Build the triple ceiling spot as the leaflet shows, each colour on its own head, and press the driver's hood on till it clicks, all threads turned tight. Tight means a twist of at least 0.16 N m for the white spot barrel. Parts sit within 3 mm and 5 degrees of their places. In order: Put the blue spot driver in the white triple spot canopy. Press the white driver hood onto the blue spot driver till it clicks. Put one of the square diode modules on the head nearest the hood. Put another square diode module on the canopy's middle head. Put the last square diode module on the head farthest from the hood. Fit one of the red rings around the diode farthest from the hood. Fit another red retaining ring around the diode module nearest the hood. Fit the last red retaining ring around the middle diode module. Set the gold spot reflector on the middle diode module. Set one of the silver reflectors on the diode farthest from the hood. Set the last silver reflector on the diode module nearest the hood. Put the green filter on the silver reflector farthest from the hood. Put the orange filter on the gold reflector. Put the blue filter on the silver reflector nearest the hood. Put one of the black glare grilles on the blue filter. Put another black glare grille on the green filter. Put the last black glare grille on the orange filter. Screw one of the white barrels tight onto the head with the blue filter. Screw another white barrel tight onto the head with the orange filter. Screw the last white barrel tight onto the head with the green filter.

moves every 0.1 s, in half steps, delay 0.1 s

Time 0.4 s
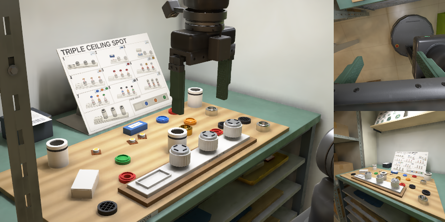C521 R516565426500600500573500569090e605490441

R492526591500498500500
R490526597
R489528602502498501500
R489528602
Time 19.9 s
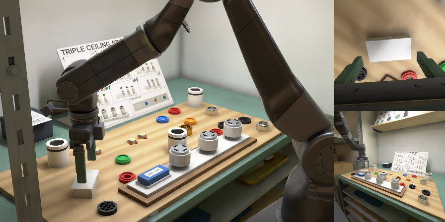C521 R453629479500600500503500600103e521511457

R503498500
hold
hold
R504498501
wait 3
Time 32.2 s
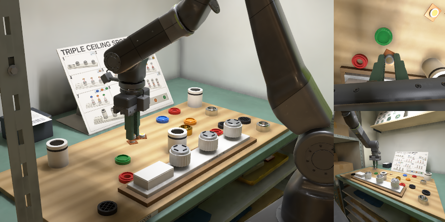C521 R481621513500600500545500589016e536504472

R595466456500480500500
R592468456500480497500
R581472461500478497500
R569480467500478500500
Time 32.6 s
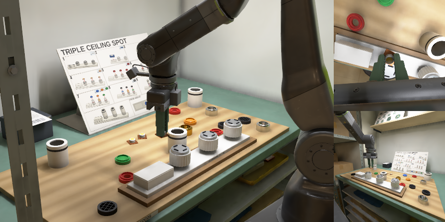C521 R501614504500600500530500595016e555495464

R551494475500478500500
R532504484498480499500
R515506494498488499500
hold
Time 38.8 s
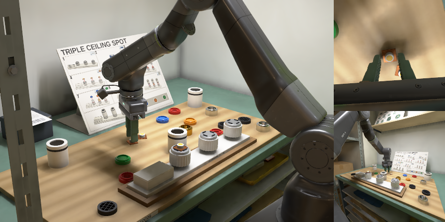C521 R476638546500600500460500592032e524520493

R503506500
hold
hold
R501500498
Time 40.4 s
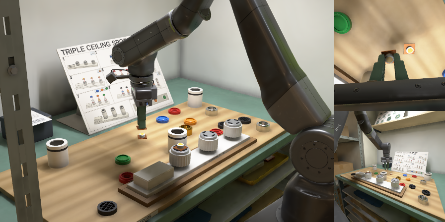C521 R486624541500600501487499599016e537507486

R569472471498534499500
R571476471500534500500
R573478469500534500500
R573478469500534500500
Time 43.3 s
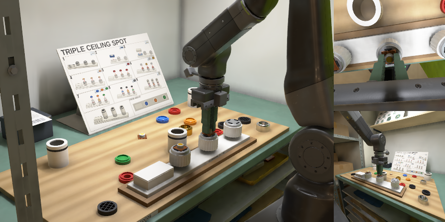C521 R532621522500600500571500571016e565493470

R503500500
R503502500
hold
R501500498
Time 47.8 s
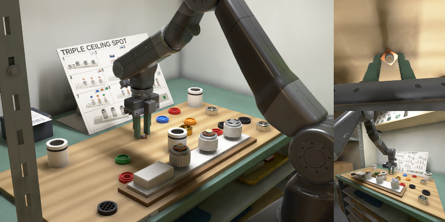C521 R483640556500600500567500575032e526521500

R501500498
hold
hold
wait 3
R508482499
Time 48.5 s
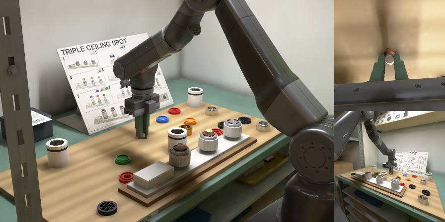C521 R483640556499600500567500575016e526521499

R520464497500498500500
R542454494500490500500
R566454489498482499500
R580456487500478500500
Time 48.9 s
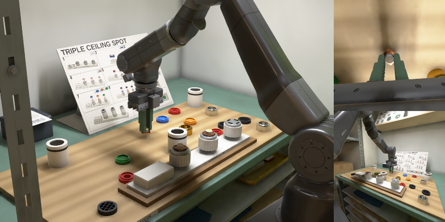C521 R489633555499600500563500578016e534514496

R587460487501478498500
R592464486501478498500
R592468486498478499500
R592470486498478499500
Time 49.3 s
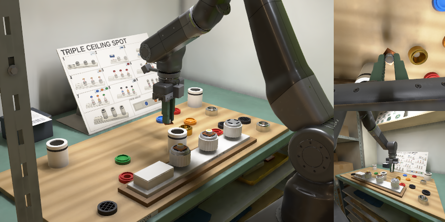C521 R506625553500600500550500586016e544507492

R592470486501476498500
R591470485501476498500
R591470485500478500500
R592470486498478499500
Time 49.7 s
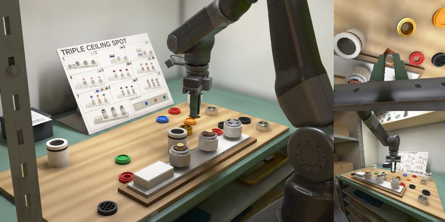C521 R526619550500600500534500594016e557500486

R592472486500478497500
R582478486501478498500
R568484489500478500500
R549494491500478500500
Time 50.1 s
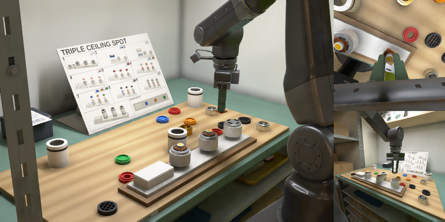C521 R545613547500600500518500598016e568495480

R532504494501480498500
R515506496501488498500
hold
hold
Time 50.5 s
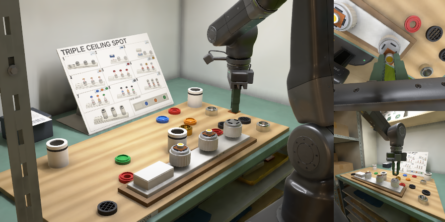C521 R553613546500600500504500600016e571494478

hold
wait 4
R498514499500498500500
R498528499500496500500
R501532498
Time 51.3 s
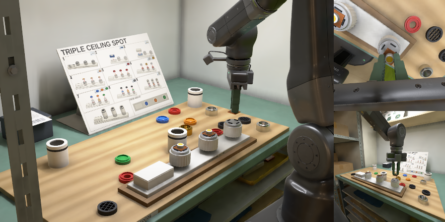C521 R552615546500600500503500600016e570495480

R501528498500498500500
R500518500
R500508500
R500502497
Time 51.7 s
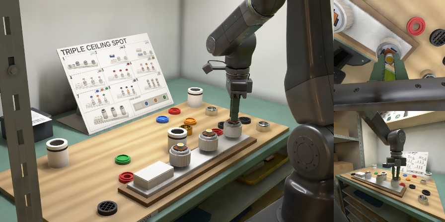C521 R552621546500600500502500600016e568496483

hold
R500500497
hold
R501500498
R503500500
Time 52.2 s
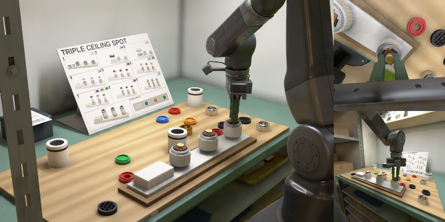C521 R552621546500600500502500600016e568496483

hold
R498500499
hold
hold
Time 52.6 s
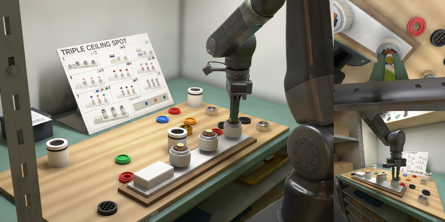C521 R552621546500600500502500600016e568496483

R501500498500500500516
hold
hold
hold
hold
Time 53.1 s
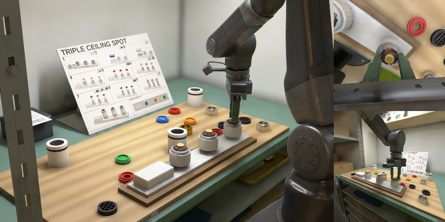C521 R553621546500600500502500600032e568496484

hold
R498480503
R492464511500502500527
R479470534500514500500
R467490558500528500500
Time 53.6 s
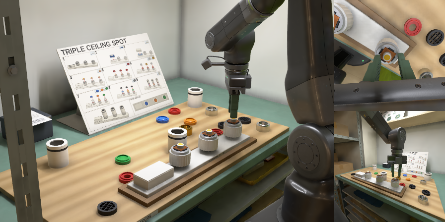C521 R551617548500600500504500600032e569495482

R461518569500534500500
R462540564500536500500
R475556544500536500500
R486560522502534501500
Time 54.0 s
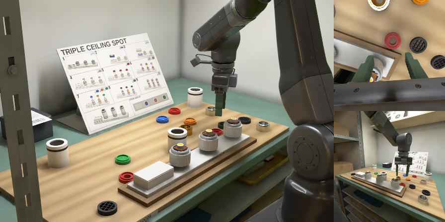C521 R543622562500600499529500596059e562501494

R495548506502534501500
R500534500502532501500
R501518498500520500500
hold
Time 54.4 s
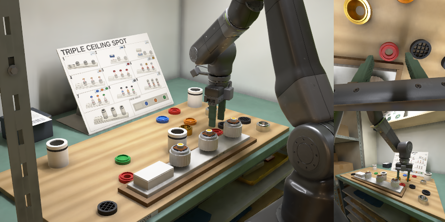C521 R542632564500600500551500586059e558506502

hold
R501498496502500501500
hold
R501498498
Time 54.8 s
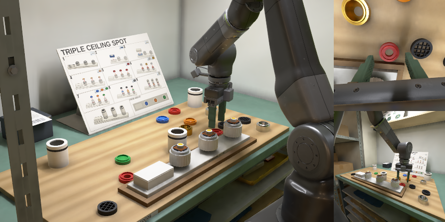C521 R542632564500600500553500585059e558506502

R501500498
R501514498
R500526497
R500528497
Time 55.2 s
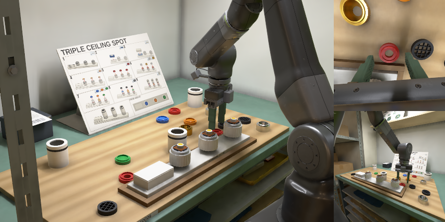C521 R542634564500600500552500585059e557507503

R501526498
R502520497
R501512498
R500506497
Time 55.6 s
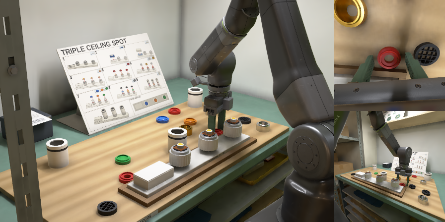C521 R542640564500600500552500585059e555509506

hold
hold
R501498498500500500474
hold
R501500498
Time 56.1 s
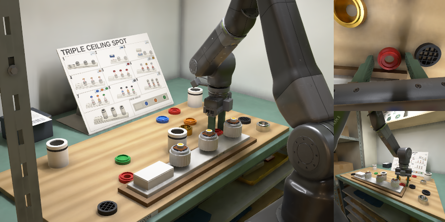C521 R542640564500600500552500585059e555510507

hold
hold
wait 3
R501482498
R500460497
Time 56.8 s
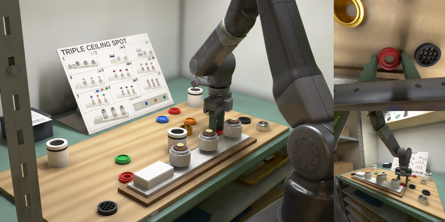C521 R542639564500600500552500585043e556509506

R503438492500504500500
R506426489500508500500
R513422480500510500500
R517422468500508500500
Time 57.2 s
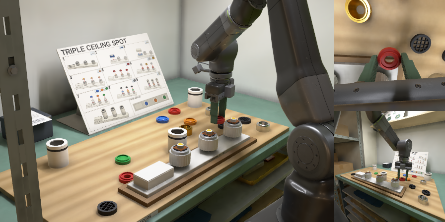C521 R544624562500600500557500582043e561502496

R523428455500508500500
R529438447498510499500
R529450447498510499500
R526462452500508500500
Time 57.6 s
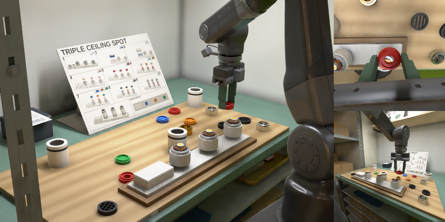C521 R549611551500600500562500578043e569495481

R519480464500508500500
R512496477500508500500
R506504489498506499500
hold
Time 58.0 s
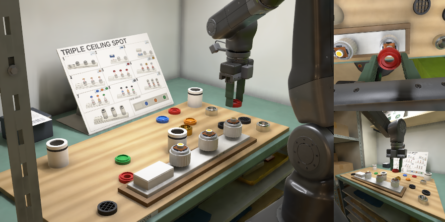C521 R552609546500600500566500575043e572493476

hold
hold
R501516498
R501534498
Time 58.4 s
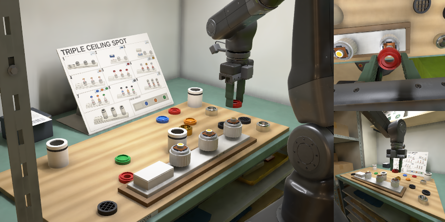C521 R552610546500600500567500575043e572493477

R501540498
R500536500
R500528500
R501520498
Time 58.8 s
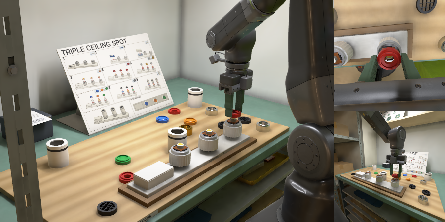C521 R552618546500600499567500575043e569495482

R501512496
R500508497
hold
hold
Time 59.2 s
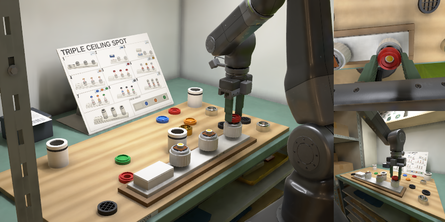C521 R552620546500600500567500575043e568496483

R501500498
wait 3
R500500500
R500504500502500501516
hold
R500502497500500500500
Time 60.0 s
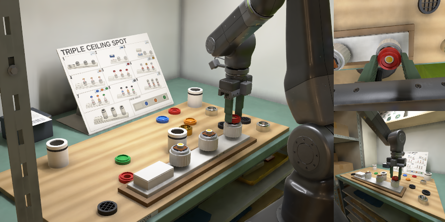C521 R552621546500600500566500575043e568496483

hold
hold
R501498498
hold
hold
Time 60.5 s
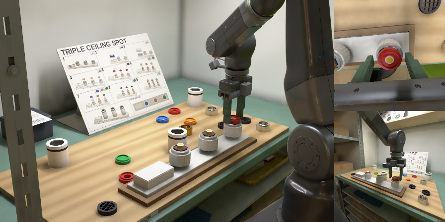C521 R552621546500600500566500575059e568496484

hold
R498478503
R492460511
R475464537
R458480563
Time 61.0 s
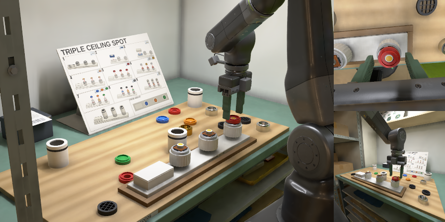C521 R551617547500600500567500575059e569495482

R446496579
R444508583
R444518585
R444522585
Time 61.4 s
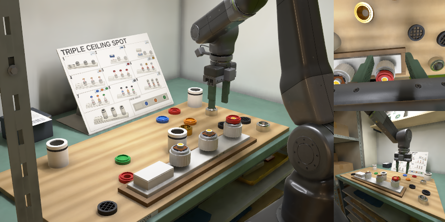C521 R539616566500600500566500575059e559503497

R444524583
R444524583
R444524583
R445522584
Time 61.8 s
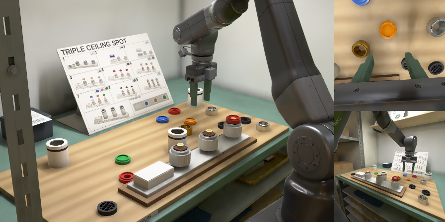C521 R528621582500600499567500575059e552512508

R445524584
R445524581
R450524570
R461524559
